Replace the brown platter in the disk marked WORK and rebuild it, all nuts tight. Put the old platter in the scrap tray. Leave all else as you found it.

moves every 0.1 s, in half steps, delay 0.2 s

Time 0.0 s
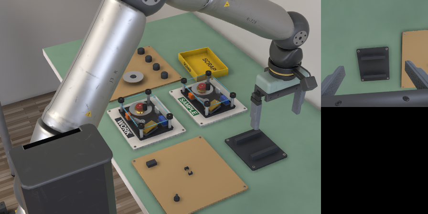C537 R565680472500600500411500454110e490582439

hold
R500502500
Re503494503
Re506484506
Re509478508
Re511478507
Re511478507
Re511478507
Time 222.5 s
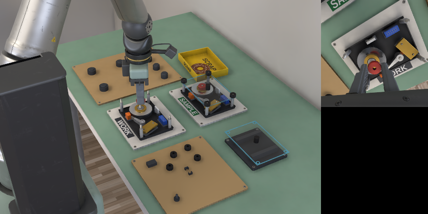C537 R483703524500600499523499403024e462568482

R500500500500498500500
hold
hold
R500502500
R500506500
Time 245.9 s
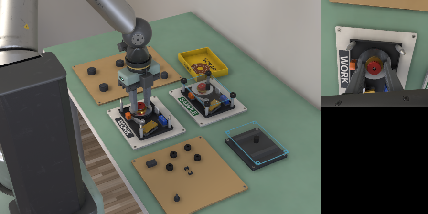C537 R483708524500600500565499576033e427579508

R500500500501384502500
R500500500500384500500
R500500500500384500500
R500500500500386500500
R500500500500386500500
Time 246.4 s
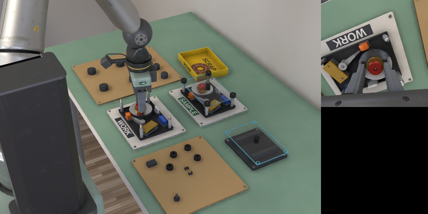C537 R483708524500600500461499592033e439573501

R500500500500384500500
R500500500500384500500e528494482
R500500500498384501500
R500500500498384501500
R502500499500384500500
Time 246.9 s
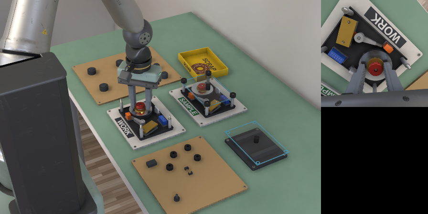C537 R483708524500600500400500507033e447571495

R499500498501384502500
R499500498501386502500
R502500499500386500500
R500500500500384500500
R498500501500386500500
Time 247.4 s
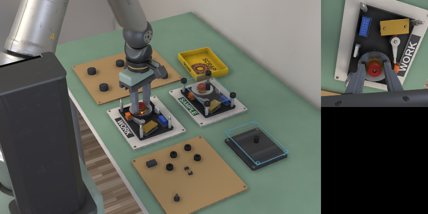C537 R483708524500600499449499414033e457570489

R500500500500386500500
R500500500501392502500
R500500500501434502500
R501500502500478500500
hold
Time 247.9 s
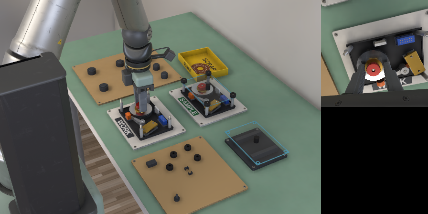C537 R483707524500600500540500408033e465570483

R500500500
R501500497500502500487
R500500500500510500500
R501500497500526500500
R501500497500564500500
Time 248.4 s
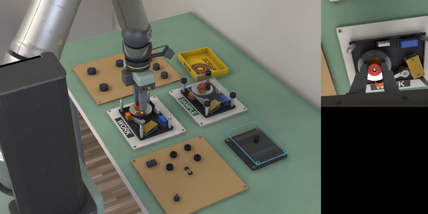C537 R483707524500600500539500408024e464570484

R501500497500600500495
R501500497500616500500e462498525
R501500497499620498500
R501500497497620499500
R501500497500618500500
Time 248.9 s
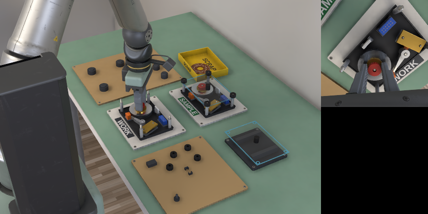C537 R483707524500600500454500411024e457570489

R502500499500616500500
R502500499498618501500
R502500499497618499500
R502500499499618498500
R502500499499618498500
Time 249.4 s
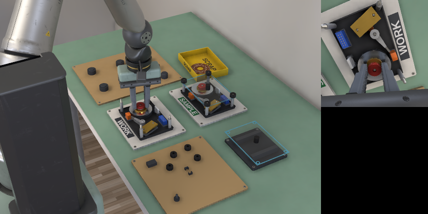C537 R483708524499600500400499503024e448571495

R504500499499618498500
R504500499499618498500
R504500499499618498500
R504500499499618498500
R506500498499618498500e456520532
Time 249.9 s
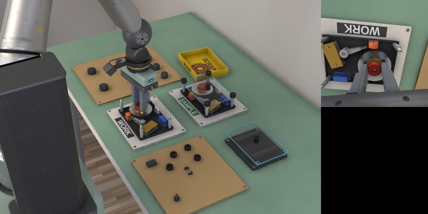C537 R482708524499600500459499591024e439573501

R506500498499618498500
R506500498497618499500
R505500496497618499500
R505500496499618498500
R505500496499618498500
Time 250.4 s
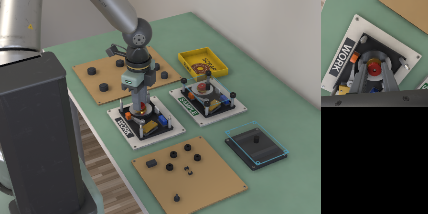C537 R483708525499600501564500577024e428579508

R505500496497618499500
R504500494497618499500
R504500494497618499500e456540527
R503500495497618499500
R503500495497610499500
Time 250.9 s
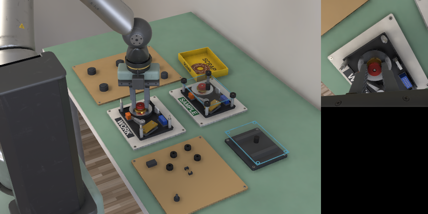C537 R483708525500600501597501476024e417587515

R503500495497570499500
hold
hold
hold
R500500500500500500500
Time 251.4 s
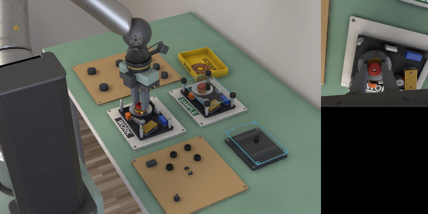C537 R483708525500600501571501430024e413592518

hold
hold
hold
R501500497498488501510
R501500497497472499509
R501500497499438498500
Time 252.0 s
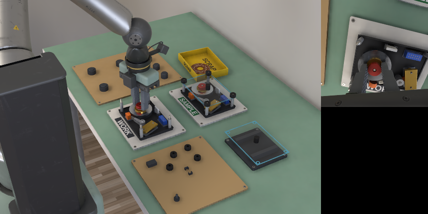C537 R483708524500600500573500432033e413592518

R499500498500402500500
R501500497501384502500
R500500500500382500500
R500500500500382500500e531474479
R500500500498382501500
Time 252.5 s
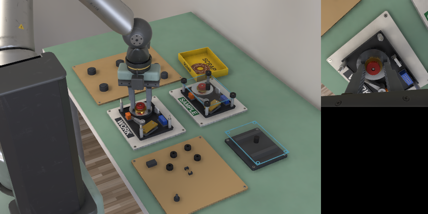C537 R483708524501600501599499513033e421584513

R500500500500382500500
R500500500501382502500
R500500500500382500500
R500500500500384500500
R499498498500384500500
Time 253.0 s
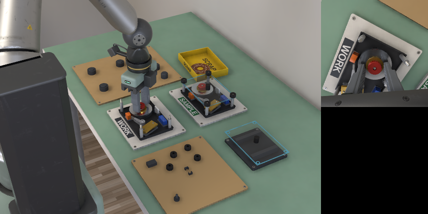C537 R483708524500600501531499595033e431577506

R500498500500382500500
R498500501498382501500
R500500500498384501500
R500500500501384502500
R500500500501382502500
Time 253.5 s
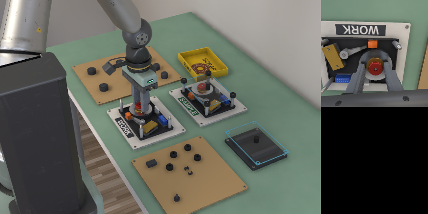C537 R483708524500600500428500570033e442573499

R500500500500382500500
R500500500500384500500
R499500498500384500500
R500500500500382500500e528496482
R500500500500382500500
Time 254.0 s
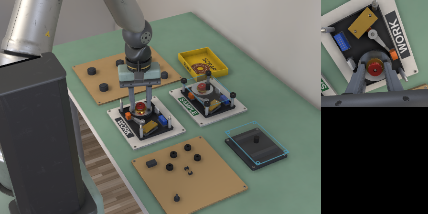C537 R483708524500600500406500466033e452570492

R501500502500382500500
R502500499500384500500
R500500500500384500500
R500500500498384501500
R500500500498392501500
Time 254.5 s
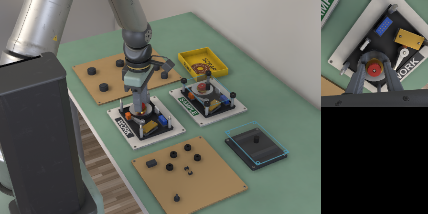C537 R483708524501600500490500400033e460570487

R500500500501432502500
hold
hold
hold
R500500500500510500486
